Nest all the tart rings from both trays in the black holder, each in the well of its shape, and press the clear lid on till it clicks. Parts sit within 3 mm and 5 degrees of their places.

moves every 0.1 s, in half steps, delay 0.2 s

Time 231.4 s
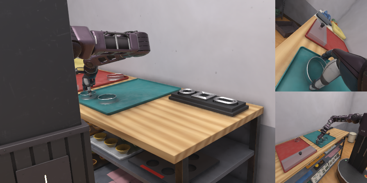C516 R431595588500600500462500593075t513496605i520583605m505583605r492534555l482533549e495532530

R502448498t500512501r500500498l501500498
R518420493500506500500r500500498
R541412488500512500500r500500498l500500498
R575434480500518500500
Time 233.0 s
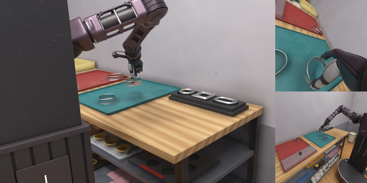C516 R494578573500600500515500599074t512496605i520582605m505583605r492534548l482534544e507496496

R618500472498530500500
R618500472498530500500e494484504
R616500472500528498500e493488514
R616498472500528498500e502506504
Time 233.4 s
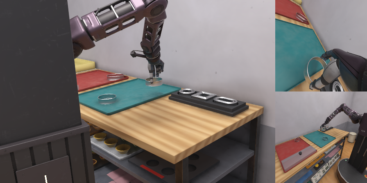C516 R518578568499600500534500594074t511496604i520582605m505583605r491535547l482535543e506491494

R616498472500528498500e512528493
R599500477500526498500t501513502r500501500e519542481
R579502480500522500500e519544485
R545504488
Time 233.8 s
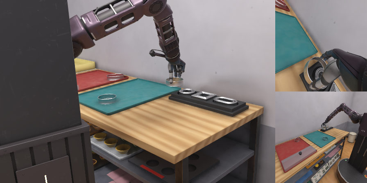C516 R540578563500600500551500586074t511496604i520582605m505583605r491535547l482535543e507495493

hold
hold
R496500502500500498500
hold
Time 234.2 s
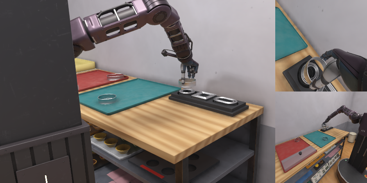C516 R549579561499600500557500582074t512496605i520582605m505583605r491536547l482535543e509498492

hold
hold
Rt502512501
hold
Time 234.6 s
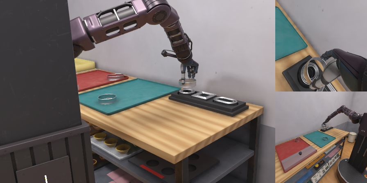C516 R549579561500600500557500582074t512496605i520582605m505583605r491536547l482535543e509498492

hold
hold
R494498502
hold
hold
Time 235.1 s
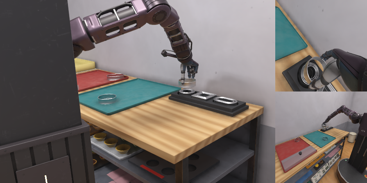C516 R549579561500600500557500582074t513496604i520582605m505582605r491536547l482535543e509498492

hold
R494512504494502494500t499512502
R492524506493500490500
R490532505492500492500
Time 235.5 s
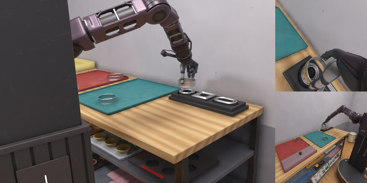C516 R549579561501600500558500582074t513496604i520582605m505582605r491536547l482535543e508497494

R494526502
R496518498
R498512498
R498506500
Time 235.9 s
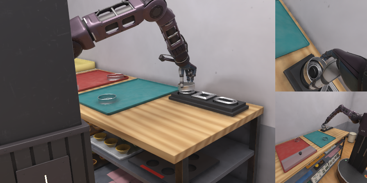C516 R548585562504600496557500582074t512496605i520582605m505582605r491536547l482535543e506497501

R500504498
R498506498
R496508498
R494508500
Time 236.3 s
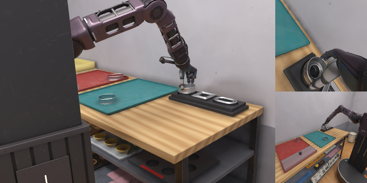C516 R548586562504600497557500582074t512496605i520582605m505582605r491536547l482535543e507498501

hold
hold
hold
R498510498502500504500
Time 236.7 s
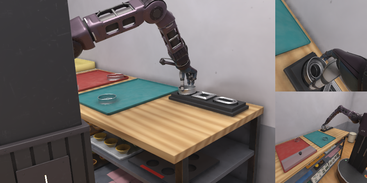C516 R548587562504600497558500582074t512496605i520582605m505582605r491536547l482535543e506498502

R498520498506500508500e513530487
R498522500e510530495
R498516500e504518504
R496508502e502510504
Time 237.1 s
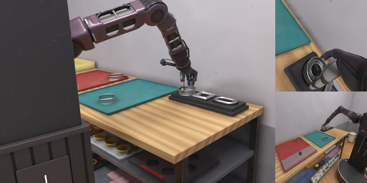C516 R548590561501600499558501582074t512496605i520582605m505582605r491536547l482535543e508502501

R494504500500500500500e500504502
Re502506502
R496500500
hold
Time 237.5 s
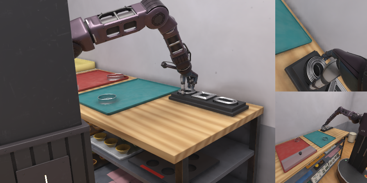C516 R548592561500600499557501582074t512496605i520582605m505582605r491536547l482535543e508502501

hold
Rt501512501
Rt501506501i500497501m500497501
R496500500t500499500i500499500m500499500
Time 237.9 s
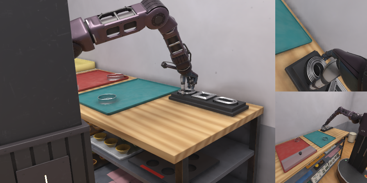C516 R549592562500600499557501582074t512496605i520582605m505582605r491536547l482535543e508503501

Rt500498500i500502500m500502500
Rt500496500i500503500m500504500
R496494500m500505500
R496484500i500503500
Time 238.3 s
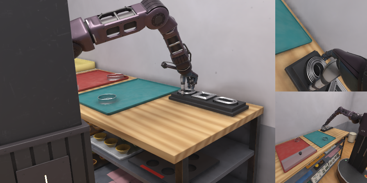C516 R549592562500600499557501582078t512493604i520583605m505583605r491536547l482535543e508503501

R496474500t500499500i500503500m500503500r500500501l500500501
R496468500m500501500l500499503
R494472500r500498505
R494484500r500499503l501498505
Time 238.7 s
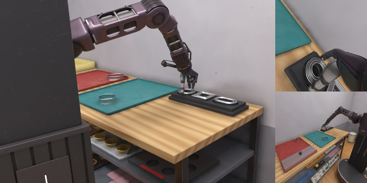C516 R549588561500600499558501582081t512491604i520587605m505588605r491536548l482535544e508501499

Rr500497504l500500503
Rt501500500r500498503
Rr500499503l500500501
R498494500t500503501i500498500m501497500r500501503l501499502
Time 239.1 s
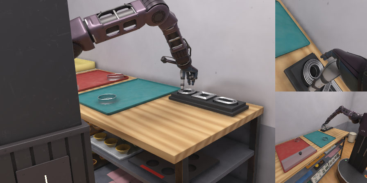C516 R548586561500600499557501582081t512491604i520586605m505588605r491533553l481534548e508500498

R500476496500498500500t500507502m500498500
R509460488500494500500t500502501m500497500
R530464468502484500500t500505501m500499500e520534431
R551484449502474500500t500508502i500501500m500497501r500500498l500500498e524570417
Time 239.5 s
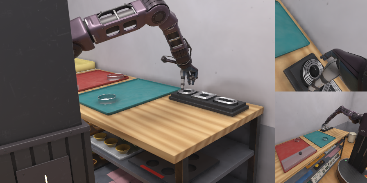C516 R549584561500600499557501582077t513495605i520582607m505586605r492534555l482533550e509500494

R547514450502474500500t500512502i500499500m500495501e521582437
R530534468500480500500t500497500i500506499m500499500r500500501l500500501e512572469
R511532487t500498499i500503499m500499499r500500501l500500501
R500516498t500490498m500503499
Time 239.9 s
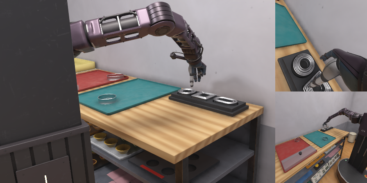C516 R557582553500600501544500590066t513504607i520581607m505582606r492534554l482533548e513512482

R498502500l500500501
R498500500500500500500
hold
hold
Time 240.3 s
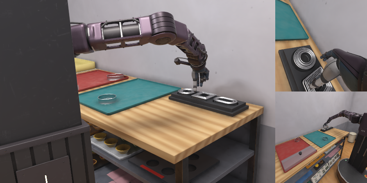C516 R559586552500600500542500591078t513494605i520584606m505585605r492534555l482533550e513515482

hold
B502500502
B509498509
B520494521
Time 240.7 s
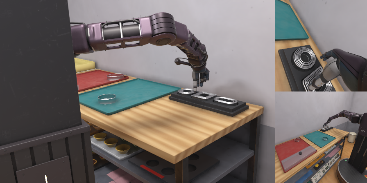C516 R558586552500600500542500591078t513494605i520584606m505585605r492534555l482533550e513515482

B534491535
B545489548
B555487558
B561486564
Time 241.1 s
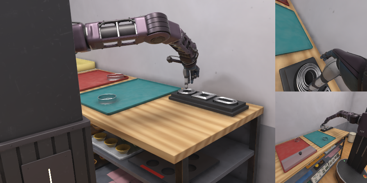C516 R545586577499600500533500594079t513494605i520584606m505585605r492534555l482533550e506515504

R496496496 B565486567
B566486569
B566485569
B563486566
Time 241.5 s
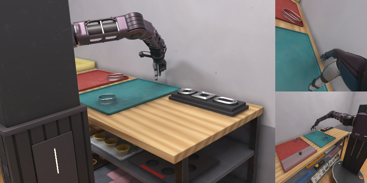C516 R504586631500600500513500599079t513494605i520584606m505585605r492534555l482533550e485515544

B556487558
B547489549
B535491537
B523494525
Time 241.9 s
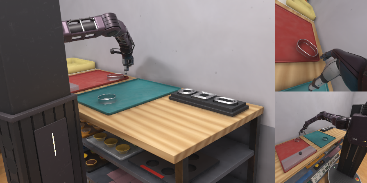C516 R470586662500600500498500600079t513494605i520584606m505585605r492534555l482533550e459515579

B511497512
hold
hold
hold
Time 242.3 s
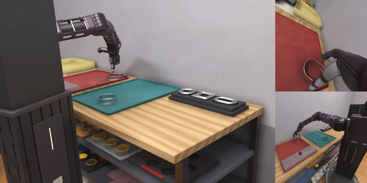C516 R458586670500600500494500600079t513494605i520584606m505585605r492534555l482533550e451515587

hold
hold
hold
hold
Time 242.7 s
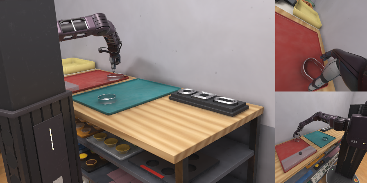C516 R458586670500600500494500600079t513494605i520584606m505585605r492534555l482533550e452515587

R503520512
R507542522
R505550522
R501540510
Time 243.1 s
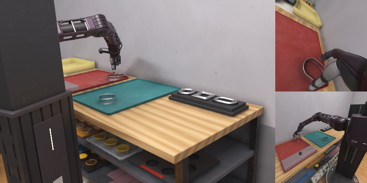C516 R460590672499600500494500600079t513494605i520584606m505585605r492534555l482533550e451520589

R498522502
hold
hold
hold
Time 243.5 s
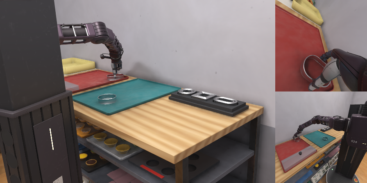C516 R460595674500600500494500600079t513494605i520584606m505585605r492534555l482533550e449524591

Rt500510500i500490500m500495500
hold
Rm500495500
Rt500496499i500504499m500495500
Rt500496500m500495500
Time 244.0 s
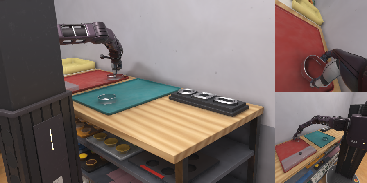C516 R460595674500600500494500600066t512500604i520578606m505580605r492534555l482533550e449524591

Rt500505500i500499500m500499500
Rt500512501i500494501m500498500r500500499l501500498
Rt501517501i500492501m500497500r500500497
R498486498i500493501m500493500
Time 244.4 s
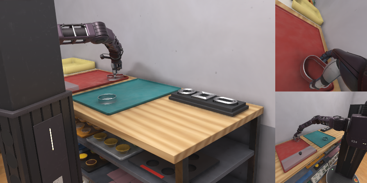C516 R460595674500600500494500600066t513501604i520578605m505578605r492534555l482533550e449524591

R498466498t500512500m500492500l501500498
R498442498i499493500r500500498l501500498
R496418498500502500500r500500498
R500418494500510500500r500500498l500500498
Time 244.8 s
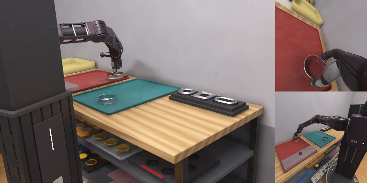C516 R460590674500600500494500600064t512501605i520577606m505578605r492533552l483533547e450521590

R505442488500520500500
R511472485500530500500t501513500m500494499r500500498l500500498
R513490483500534500500
R515496481500536500500e477442515
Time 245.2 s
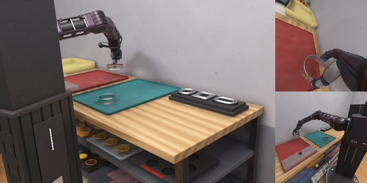C516 R462578672500600500506500600064t512501604i520577605m505577605r492533550l482533545e450509588

R513498481500536500500m500494500r500501498l500501499e471444522
R511498483500532500500
R509498486500528500500
R507498488500520498500
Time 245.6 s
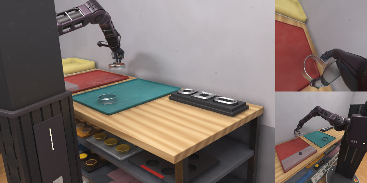C516 R465578669500600500531500595064t513501604i520577605m505577605r492534548l482534544e445498591

hold
hold
Rr500501499l500501499
hold
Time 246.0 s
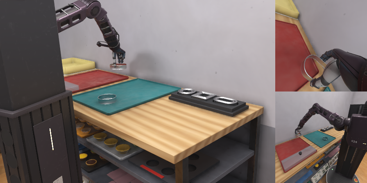C516 R466578668500600500537500593064t513501604i520577605m505577605r492535547l482535543e442494594

hold
B497501497
Rt500513501r499501500 B487505490
B473511479
B460516469
B450520461
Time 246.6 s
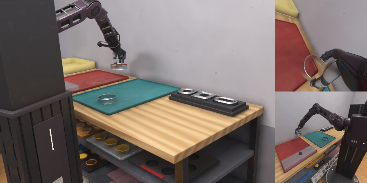C516 R470578665501600499539500592064t513501605i520577605m505577605r492535547l482535543e447494588

B443523456
B441525453
B444524455
B450521460
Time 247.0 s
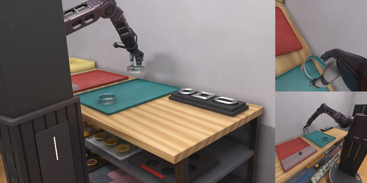C516 R505578629500600500550500587064t513501605i520577605m505577605r491536547l482535543e470494559

B461516469
B472511478
B487505489
B490502493
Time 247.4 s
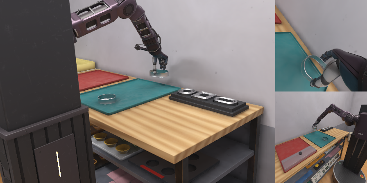C516 R525578603500600500558500582064t513501605i520577605m505577605r491536547l482535543e485495536

R496500504 B483502487
B468504477
B456506467
B446508460
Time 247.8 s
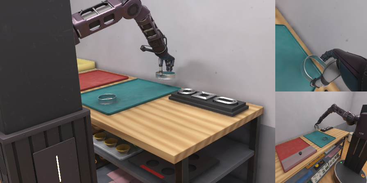C516 R532578595501600499560500580064t513501605i520577605m505577605r491536547l482535543e492495526

B440509456
B440509456
B442508458
B449507462
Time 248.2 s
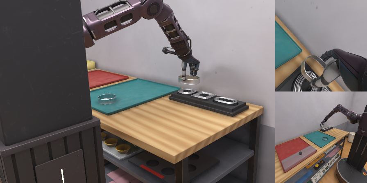C516 R563578555500600500570500571064t513501605i520577605m505577605r491536547l482535543e511494496

B459506469
B472504479
B486502489
hold
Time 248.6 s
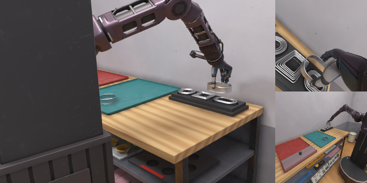C516 R580578525500600500576500565064t512501605i520577605m505577605r491536547l482535543e524495471

hold
hold
hold
hold
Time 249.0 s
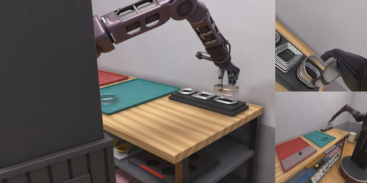C516 R581578524500600499577500564064t513501605i520577605m505577605r491536547l482535543e525495470

Rt499512500i500494501
hold
hold
hold
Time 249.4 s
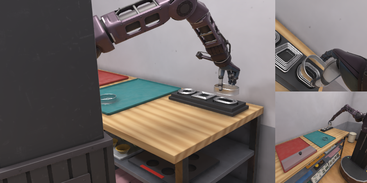C516 R581578524500600500577500564064t512501605i520577606m505578605r491536547l482535543e525495470

R494500498502500500500
R492502498
R492502498t502512500
R494502500
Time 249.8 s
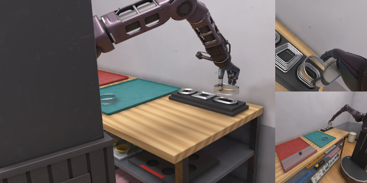C516 R581578524500600501577500564064t511501605i520577606m505578605r491536547l482535543e525494470

R496502502
hold
hold
hold
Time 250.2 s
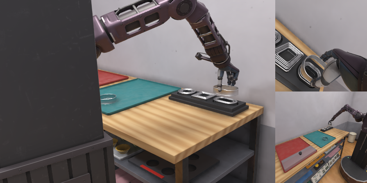C516 R580579523500600501577499564064t513501604i520577606m505577605r491536547l482535543e525495470

R494512502498500496500
R494526504494500492500
R494532504
R496526502
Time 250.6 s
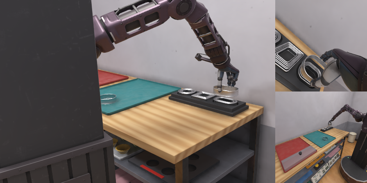C516 R580581524502600499577499564064t513501604i520577606m505577605r491536547l482535543e524494474

R496518498
R496512498
R498506498
R500504498
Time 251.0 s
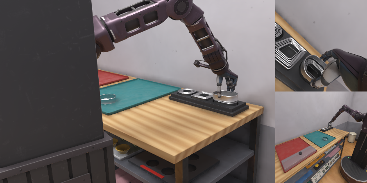C516 R580586524504600498577498564064t513501604i520577606m505577605r491536547l482535543e523496479

R498504500
R496508500
hold
R496502502
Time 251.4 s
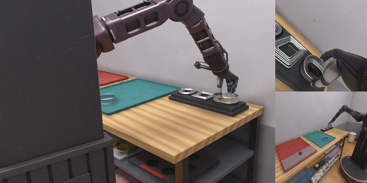C516 R580587523504600498577498564064t513501604i520577606m505577605r491536547l482535543e524497479

hold
hold
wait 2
R498500500500500502500
R498502500
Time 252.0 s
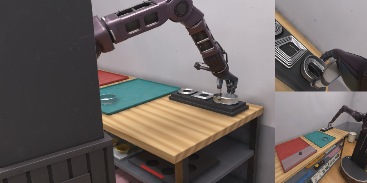C516 R580587524504600498577498564064t513501604i520577606m505577605r491536547l482535543e524497479

R498504500
R496506502
R494504504
R494506502
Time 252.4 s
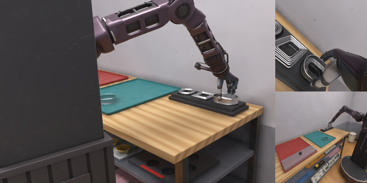C516 R581588523502600498577499564064t513501604i520577606m505577605r491536547l482535543e524499478

R494508500
R496508500
hold
hold
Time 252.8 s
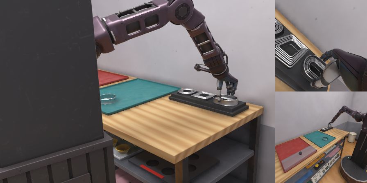C516 R580590524503600498577499564064t513501604i520577606m505577605r491536547l482535543e524499479

R496498500
Rt499512500
hold
hold
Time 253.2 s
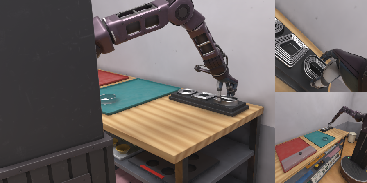C516 R580590524503600498577499564064t513501604i520577606m505577605r491536547l482535543e524500479

R498502500502500502500
R498506498506500504500
R498508496
R498506498t501513501
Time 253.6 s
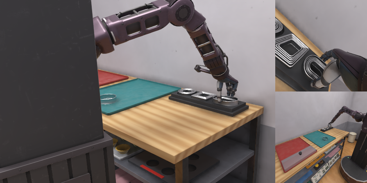C516 R580591524501600500577499564064t512501604i520577606m505577605r491536547l482535543e526501476

R496504500
hold
hold
hold
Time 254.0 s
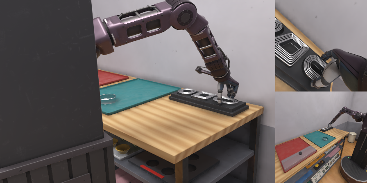C516 R580592523500600501577499564064t512501605i520577606m505578605r491536547l482535543e526502475

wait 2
Re505510486
Rt502512500e509516476
Re510518470
Rt501508500i500497500m500496500e509518474
